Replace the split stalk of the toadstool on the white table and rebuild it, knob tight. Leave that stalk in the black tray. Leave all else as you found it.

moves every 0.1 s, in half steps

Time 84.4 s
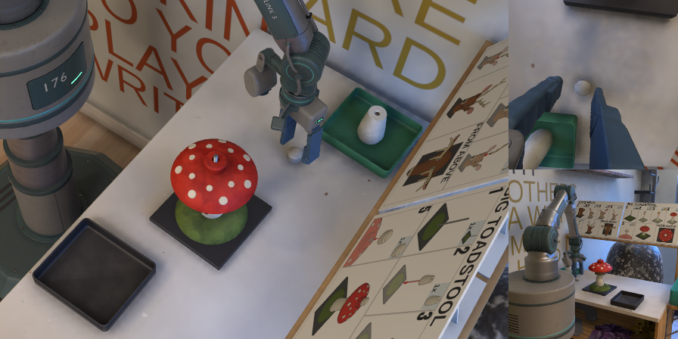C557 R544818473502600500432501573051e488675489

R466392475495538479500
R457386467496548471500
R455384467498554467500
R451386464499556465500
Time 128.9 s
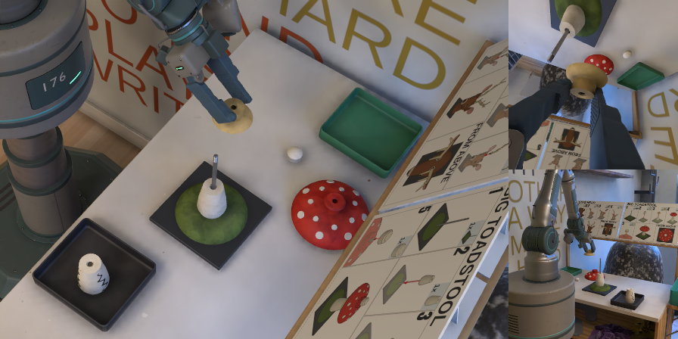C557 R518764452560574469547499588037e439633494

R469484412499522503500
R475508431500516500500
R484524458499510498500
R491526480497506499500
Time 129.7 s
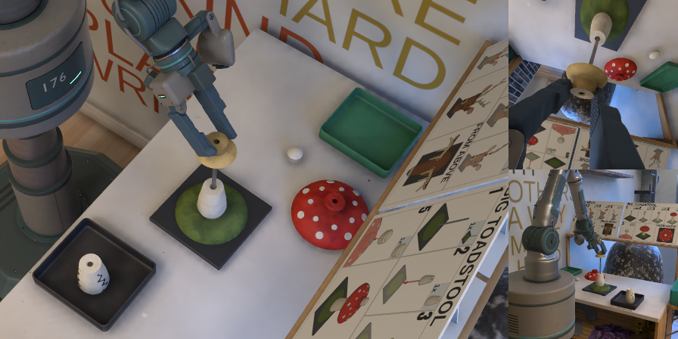C557 R512767436555574461558500581037e440635488

R497500500
R499508498501500502500
R500518500
R498522501
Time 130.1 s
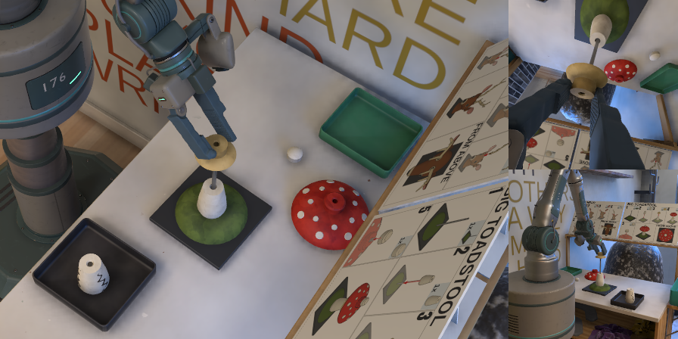C557 R512769436554575461558500581037e442636486

R498518501
R497510502
hold
hold
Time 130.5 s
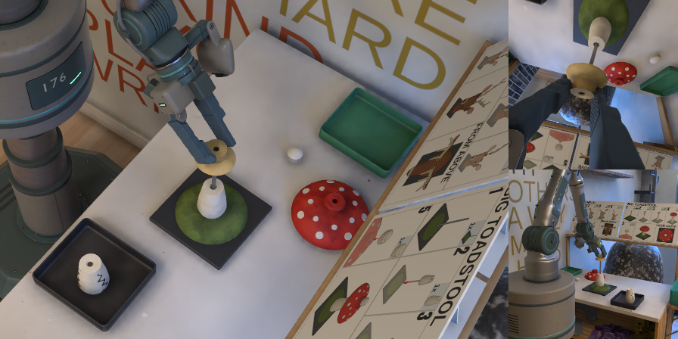C557 R512772436554574461558500581037e444637485

hold
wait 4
R498516501
R498536501
R498560501
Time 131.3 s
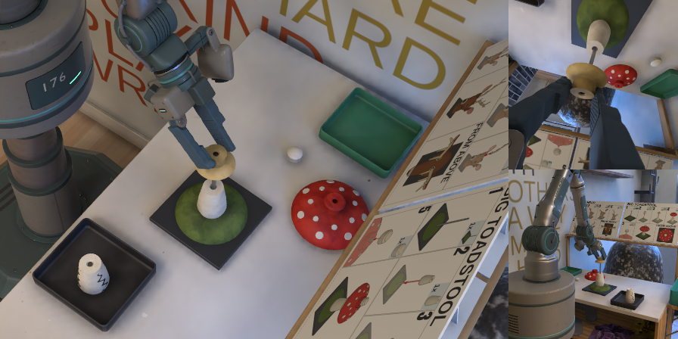C557 R513778436554574461558500581037e447640482

R498570501
R498570501
R498560501
R498542501
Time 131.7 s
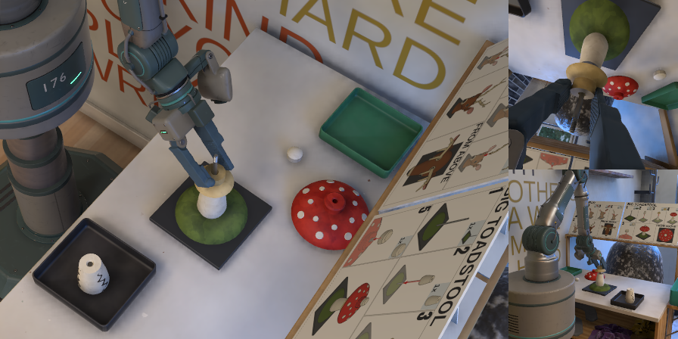C557 R512792436554575461558500581037e458650475

R498528501
R498518501
R497512500
R497506500
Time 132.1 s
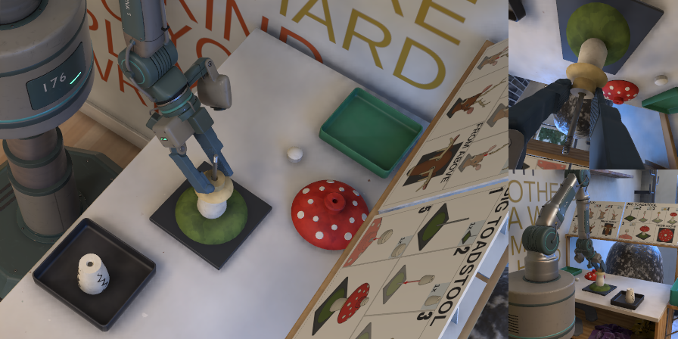C557 R512796436554574461558500581037e462654472

hold
hold
R498502501500500500519
hold
hold
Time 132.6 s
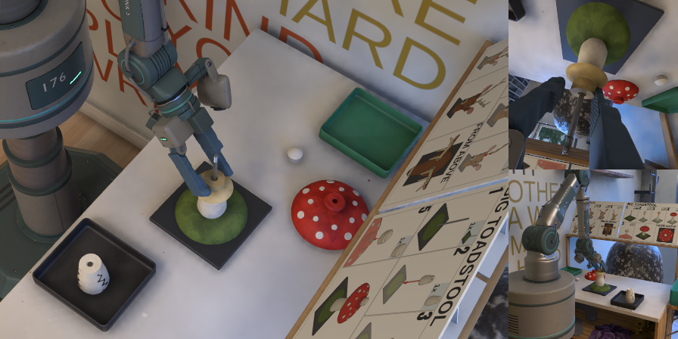C557 R513796436555574461558500582056e462654472

hold
hold
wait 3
R490488510501500502500
R478470521
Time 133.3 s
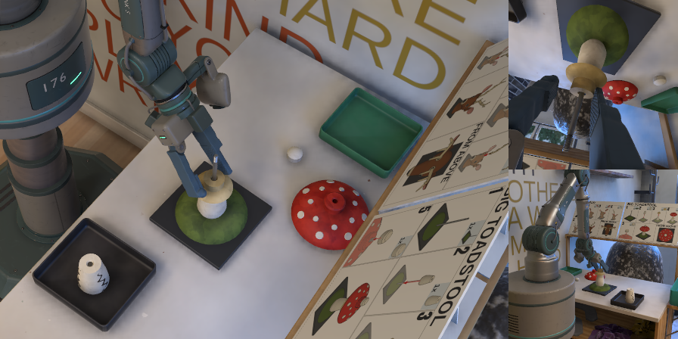C557 R512795437554575461558500582056e461653472

R463446534501498502500
R453426541502498503504
R463404544502496503500
R486388546501494502500
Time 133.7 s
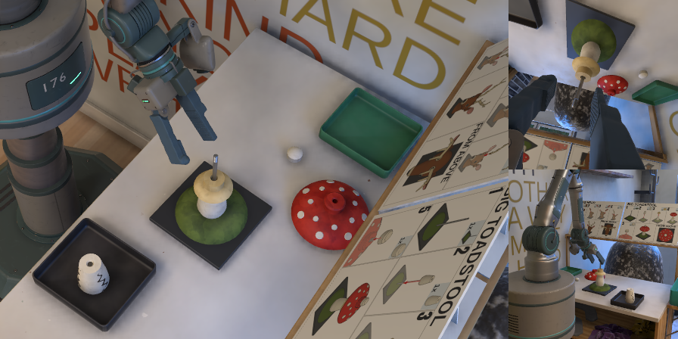C557 R504778446554576463556500583060e448640483

R527386542499488498500
R568400536498484497500
R606442520498484497500
R626488508500484496500
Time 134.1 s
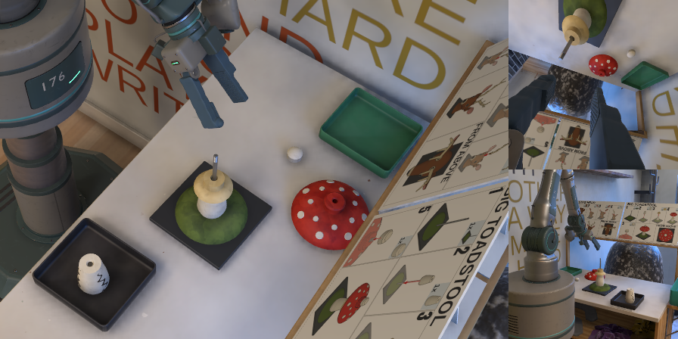C557 R520762452559574468547501588060e436631496

R627538497500488496500
R613570490498492496500
R597592487497494495500
R584602485497494495500
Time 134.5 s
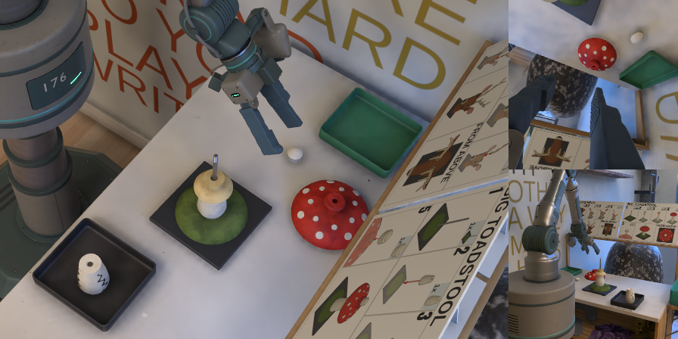C557 R544778450562573471542501591060e458644489

R575608484499496494500
R568606484499496494500
R553592486
R541574488498498496500
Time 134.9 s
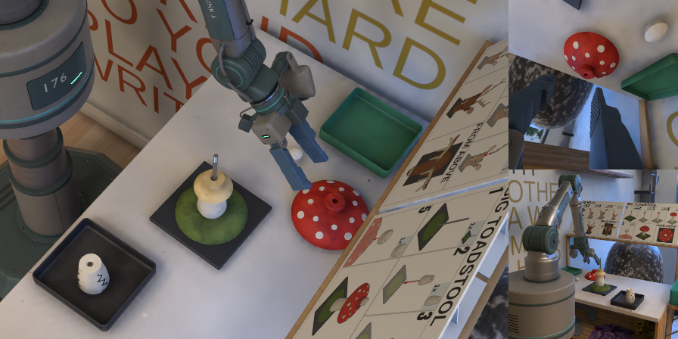C557 R558799447564571472540500592060e477664481

R529550491
R519534494
R509516496499500498500
R501506497
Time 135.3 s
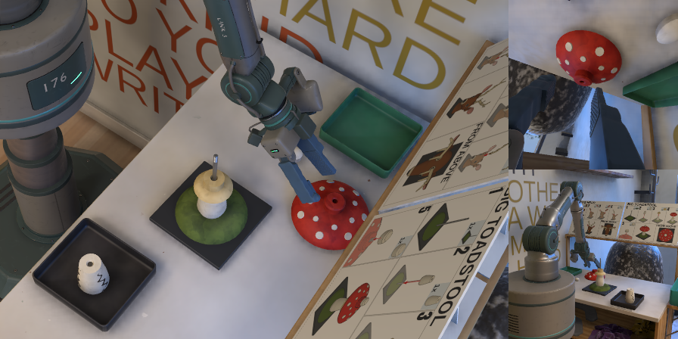C557 R561806446565570472540500592060e483672479

hold
R497498499
hold
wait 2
R508508494
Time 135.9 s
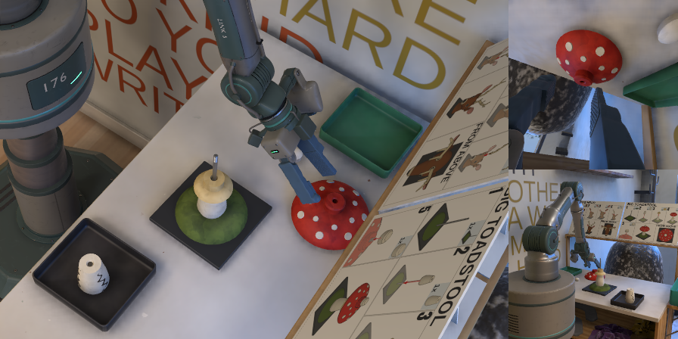C557 R562806445565570472540500592060e483673479

R519520489
R525528487
R525526487
R523524488
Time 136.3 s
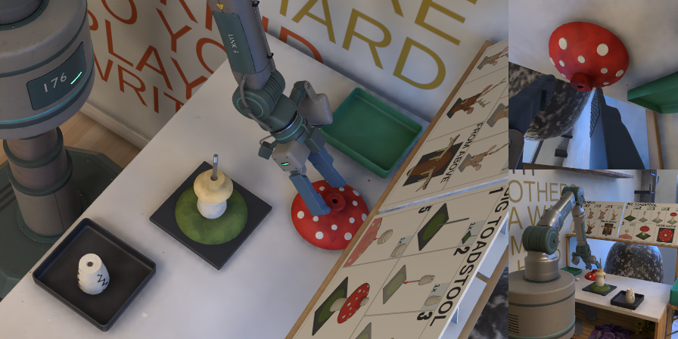C557 R568812443565570472540500592060e486679477

R519522487
R512514488
R505506491500502500500
R500498496
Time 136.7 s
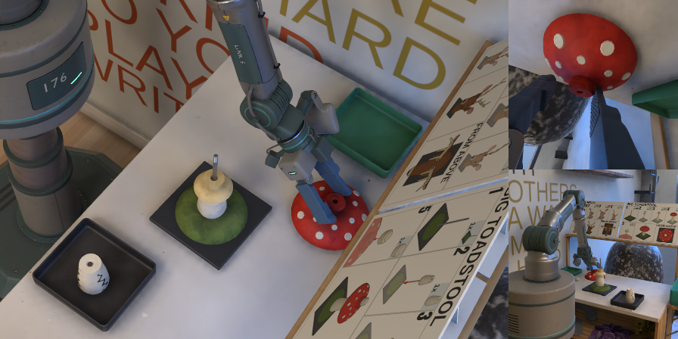C557 R570816441565571471540500591060e488684476

hold
hold
R497498499499500498475
hold
hold
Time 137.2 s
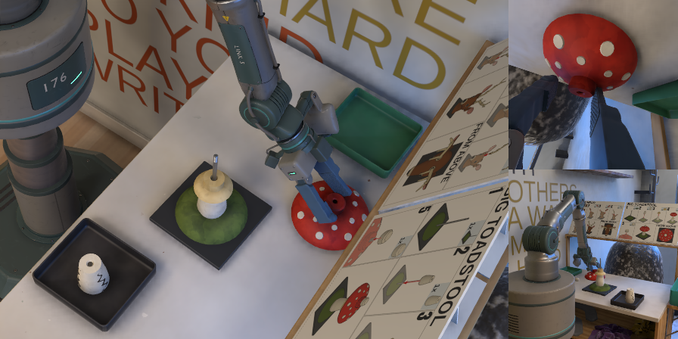C557 R570816440565570471540500591048e488684476

hold
hold
hold
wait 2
R496476502
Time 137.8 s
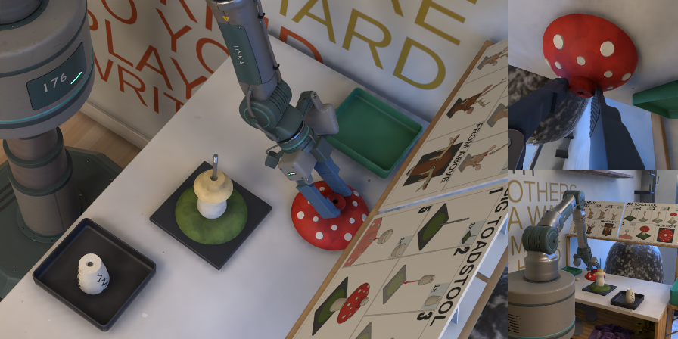C557 R570816441565570471540500591042e488684476

R494450501
R484416498
R469396499500502500500
R453384497500504500500
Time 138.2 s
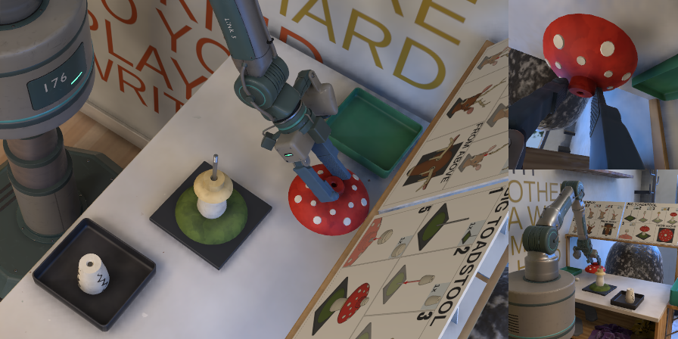C557 R566798440565570470541500591042e482671478

R439380497500504500500
R429380496501506502500
R427380495500506500500
R422384496500506500500
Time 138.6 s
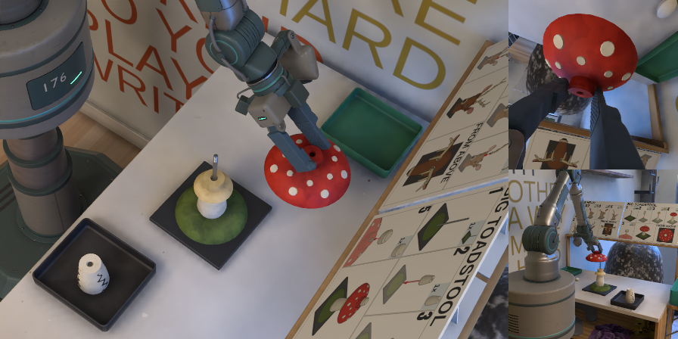C557 R552773439564570468545500589042e464650483

R414392494500508500500
R401406493500510500500
R391424493500512500500
R388454492500512500500
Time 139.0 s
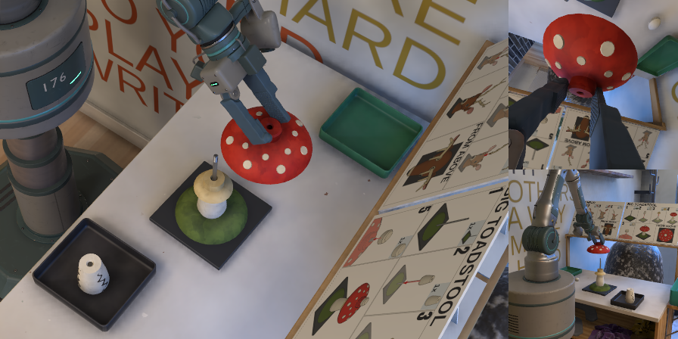C557 R531755438562570464551500586042e443635491

R393482492500512500500
R412504491499512503500
R433516493499510503500
R460524498
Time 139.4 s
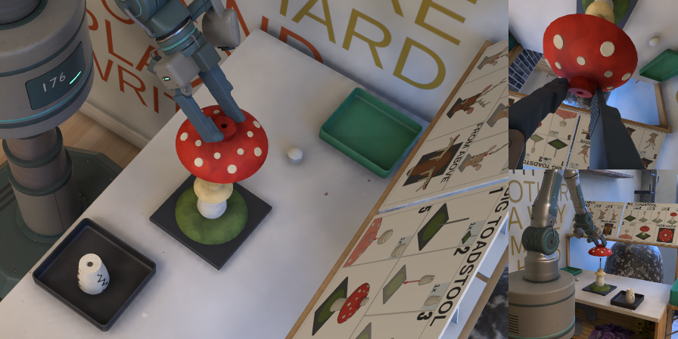C557 R514756437559570459557500582041e433631493

R480524499
R493516500
hold
hold
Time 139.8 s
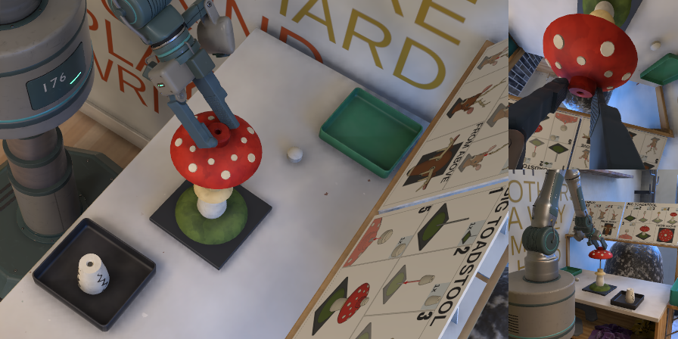C557 R513760436558570459557500582042e435632491

hold
R497508502500502500500
R497518500
R497522500
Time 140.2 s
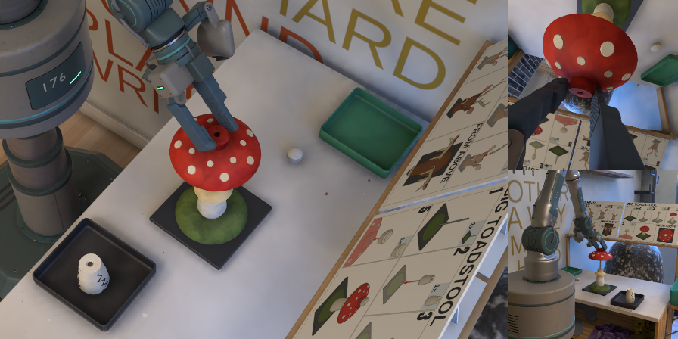C557 R513762436558570459558500581042e437633490

R498518501
R497510502
hold
hold
hold
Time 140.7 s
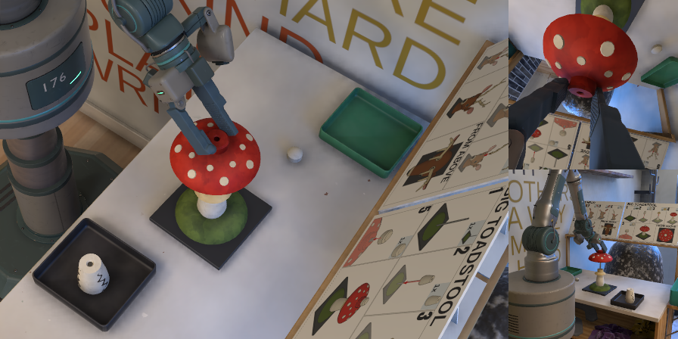C557 R513765436558570459558500582042e439634489

R498516501
R498538501
R498554501
R498556501
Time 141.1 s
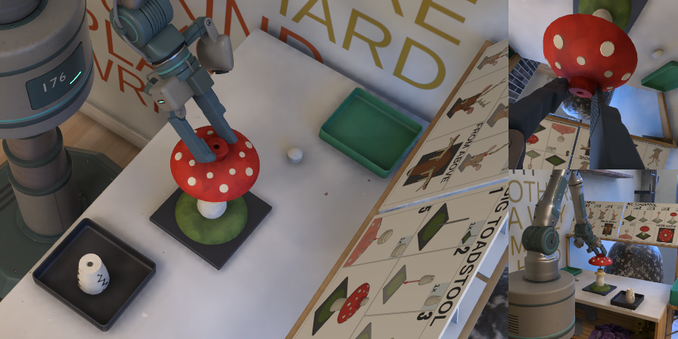C557 R513772436558570459558500581042e445638484

R498544501
R498530501
R496520501
R496514501
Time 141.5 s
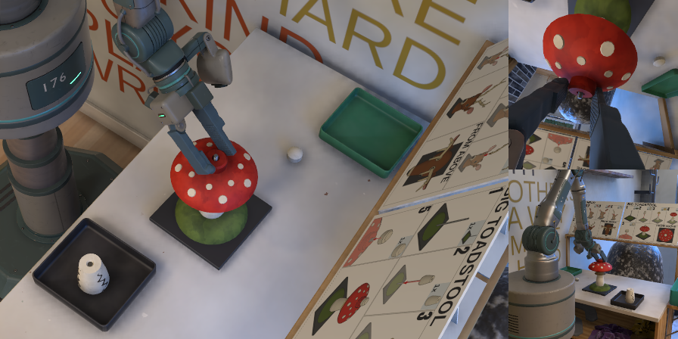C557 R513780436558570459558500582041e452643480

R498506501
hold
hold
R498502501501500502519
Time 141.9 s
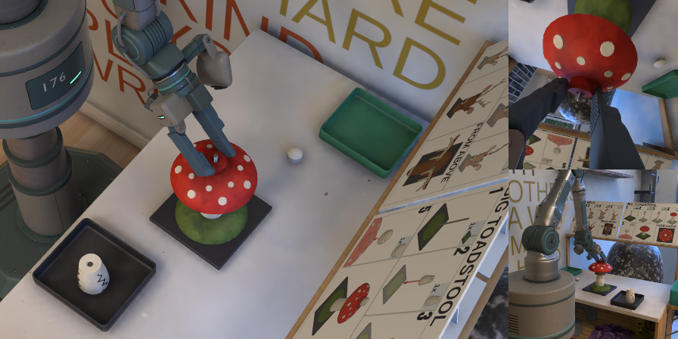C557 R513781436558570459558500581042e452644479

hold
hold
hold
hold
hold
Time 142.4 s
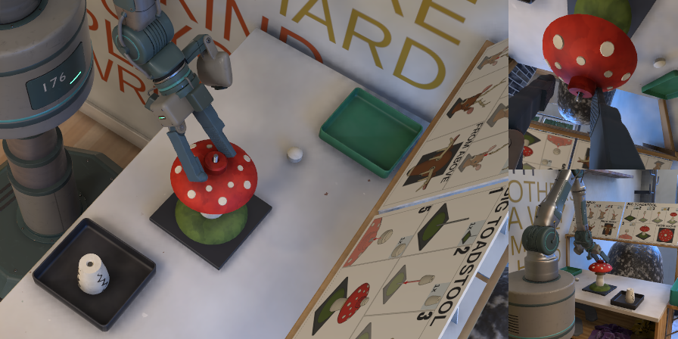C557 R513781436558571459558500582061e452644479

R488488511501498502500
R480470524502496503500
R477448541500490510500
R485438555497478520490
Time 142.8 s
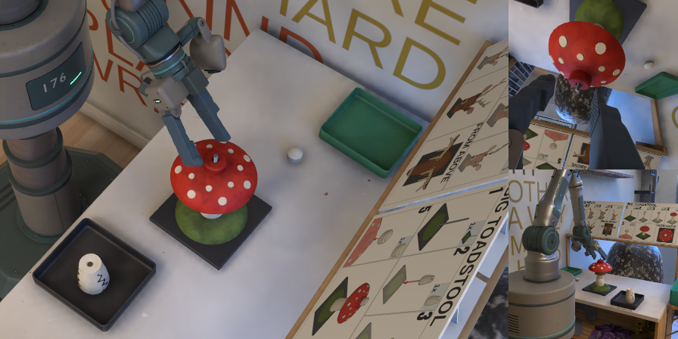C557 R510774442556574462553503585061e446638485

R522458562492452536500
R557490562488434548500
R563518546489438543500
R546530533492452530500
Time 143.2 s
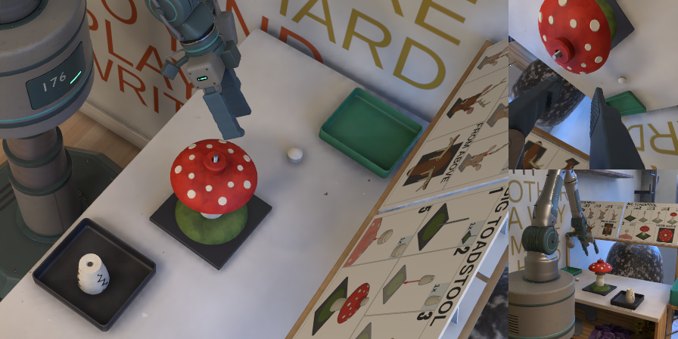C557 R520774453545586477511520597051e444636492

R529534525494462525500
R526534528494466522500
R532542532495458524500
R545570542496440532500
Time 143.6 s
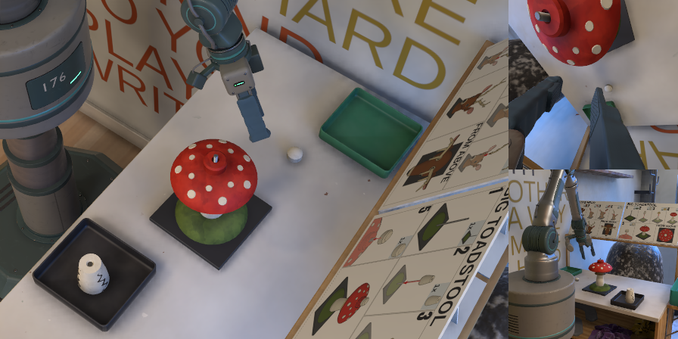C557 R526783459534593484478524594051e454641490

R557594549498426540500
R560604548498420542500
R554598544500422536500
R542584538503434530500
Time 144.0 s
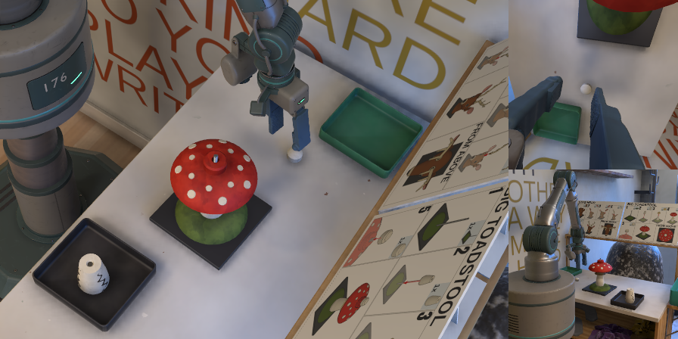C557 R539805468510599497425510565051e476659488

R533566529503448523500
R524544520504462515500
R513528513503476508500
R506514506502490503500
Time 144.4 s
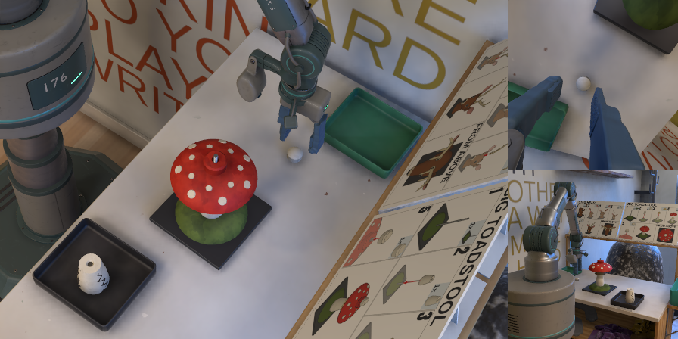C557 R543815472500600500411500545051e486673489

hold
R497498499499500498500
R497498499
hold
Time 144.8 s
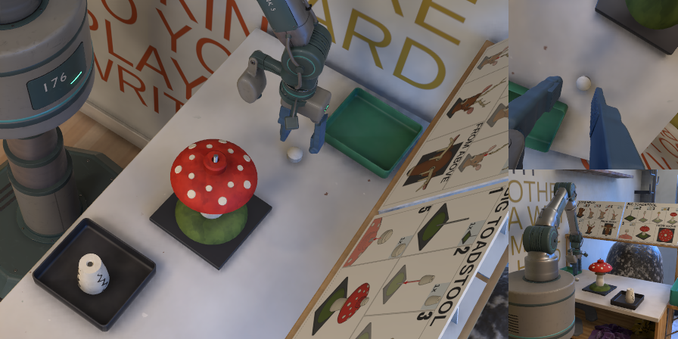C557 R544815472500600500410500544051e487674489

hold
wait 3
R496496497
hold
hold
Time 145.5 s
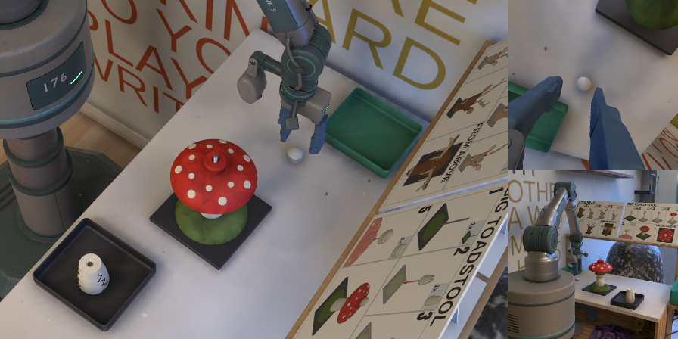C557 R544815472500600500410500545051e487674489

hold
R497514499
R499530498
R501542497
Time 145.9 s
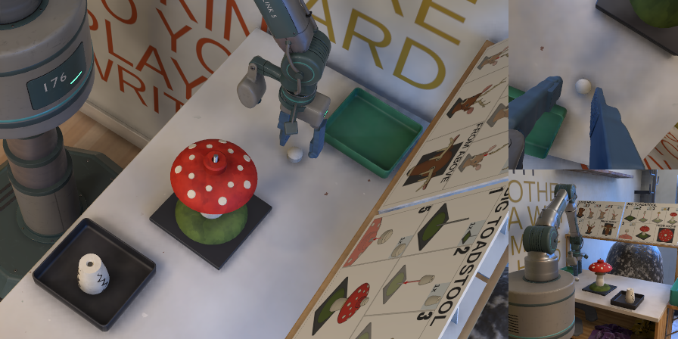C557 R544819472500600500410500545051e488676488

R501544497
R499540498
R499532498
R501520497
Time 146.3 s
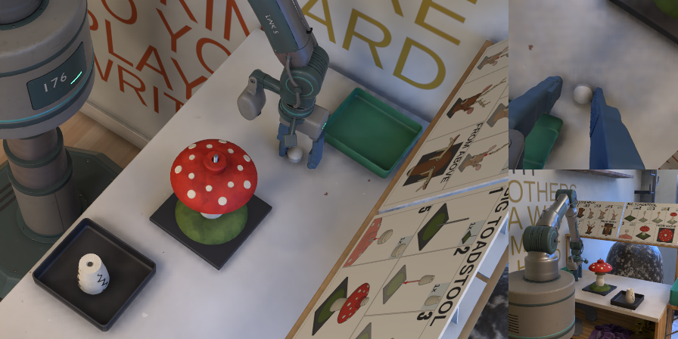C557 R544828472500600500410500545051e492683487

R501510497
R502502499
hold
hold
R497496499500500500469
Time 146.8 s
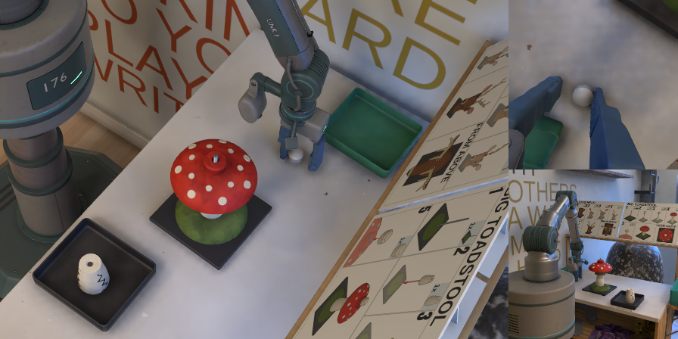C557 R545829471500600500410500545051e493685487

hold
hold
hold
hold
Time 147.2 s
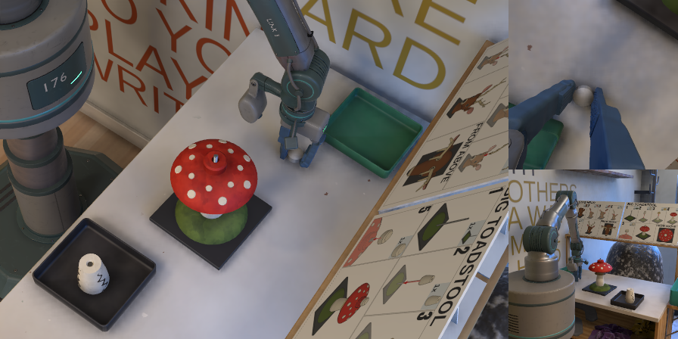C557 R545829471500600500410500545031e493685487

hold
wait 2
R497476499
R495450498500498500500
R487420491500490500500
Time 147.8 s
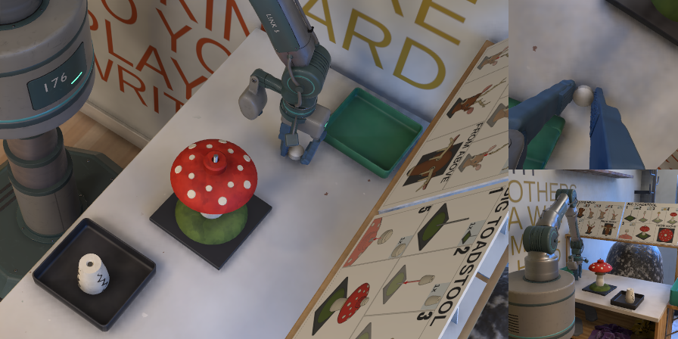C557 R545824471500600500410500544031e491681487

R478400482500478500500
R465386468500462500500
R455382458501450502500
R449382453501446502500
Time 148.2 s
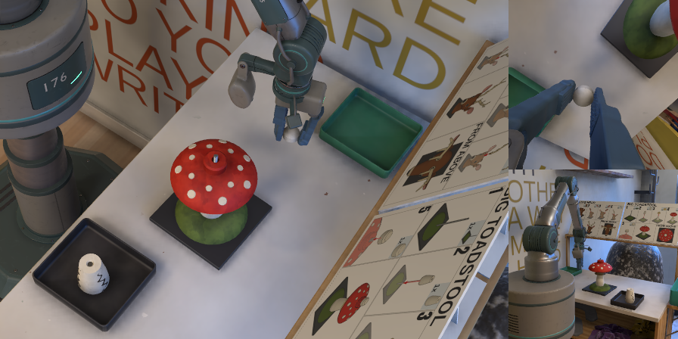C557 R539802465500600500402501520031e479664486

R449382452500444502500
R444386448500444502500
R440392442500444500500
R430406433500444500500
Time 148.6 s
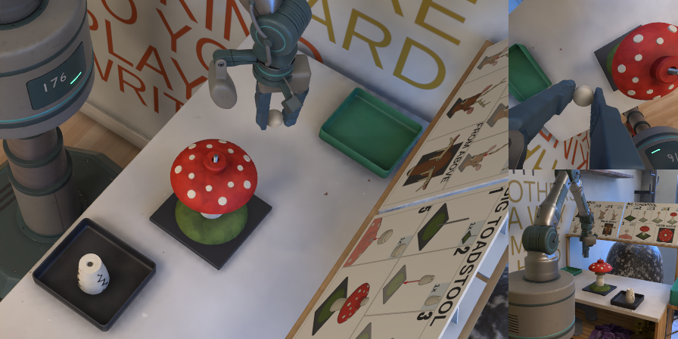C557 R528778454501600500402501479031e463649485

R422422425500446502500
R420452422499454502500
R424480424499464502500
R436502437499472502500
